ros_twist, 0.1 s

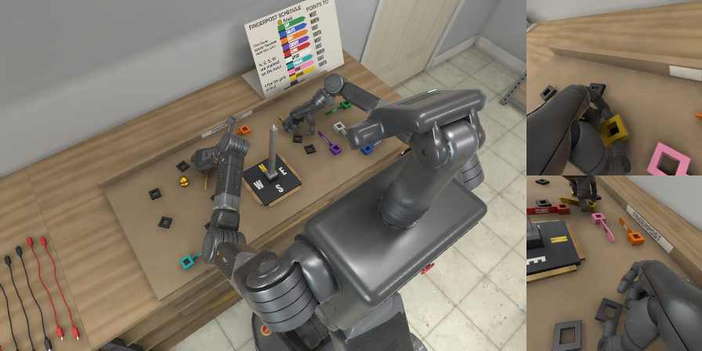R 489 -233 37, -32 30 -90, 69 72 0, 26, tips 16 19 106, 16 75 107, 6 43 74, -10 40 66, -22 39 59. L 573 96 17, 16 -13 -98, -61 -79 0, 19, tips 18 -23 107, 17 -69 108, 6 -45 63, -10 -43 56, -22 -42 51. Base. Camera -76 328 1004, 43 -31 -85, -57 -82 1

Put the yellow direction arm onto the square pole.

right_twist: {linear: {x: 0.000, y: 0.000, z: 0.000}, angular: {x: 0.00, y: 0.00, z: 0.00}}
right_gripper: {position: 0.026}
right_thumb: {thumb_x: 0.000, thumb_y: 0.000, thumb_z: 0.000}
right_index: {index_x: 0.000, index_y: 0.000, index_z: 0.000}
right_middle: {middle_x: 0.000, middle_y: 0.000, middle_z: 0.000}
right_ring: {ring_x: 0.000, ring_y: 0.000, ring_z: 0.000}
right_little: {little_x: 0.000, little_y: 0.000, little_z: 0.000}
left_twist: {linear: {x: 0.003, y: 0.005, z: 0.066}, angular: {x: -0.03, y: -0.05, z: -0.59}}
left_gripper: {position: 0.023}
left_thumb: {thumb_x: -0.005, thumb_y: 0.017, thumb_z: 0.001}
left_index: {index_x: -0.005, index_y: -0.022, index_z: -0.005}
left_middle: {middle_x: 0.000, middle_y: 0.006, middle_z: 0.020}
left_ring: {ring_x: 0.001, ring_y: 0.012, ring_z: 0.021}
left_little: {little_x: -0.002, little_y: 0.005, little_z: 0.015}
cmd_vel: {linear: {x: 0.000, y: 0.000}, angular: {z: 0.00}}
